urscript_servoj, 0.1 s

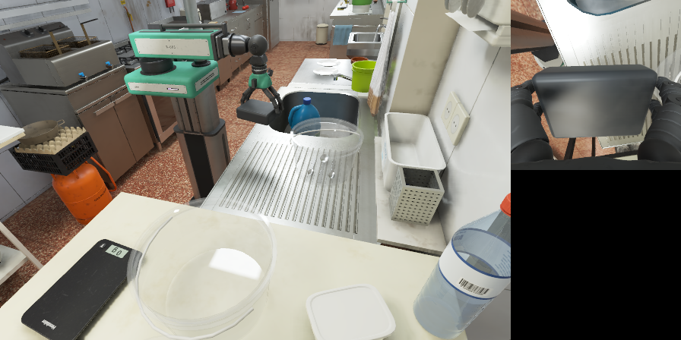R joints -88 3 10 0 -90 12, 71 493 187, 0 0 -100, 25 97 0, 126, tips 18 -86 138, 18 87 138, -18 87 138, -18 -87 137. Torso joints 933. Camera 1086 838 676, -74 -29 -61, -32 95 -7
servoj([-1.5284, 0.003, 0.010, -0.0010, -1.5672, 0.2112])
rq_move(0)
set_thumb([0.018, -0.086, 0.138])
set_index([0.018, 0.087, 0.138])
set_middle([-0.018, 0.087, 0.138])
set_ring([-0.018, -0.087, 0.137])
set_torso([0.933])

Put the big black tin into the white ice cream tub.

servoj([-1.4768, 0.005, 0.013, 0.0660, -1.5492, 0.2420])
set_thumb([0.018, -0.063, 0.147])
set_index([0.018, 0.046, 0.150])
set_middle([-0.018, 0.050, 0.149])
set_ring([-0.018, -0.052, 0.148])
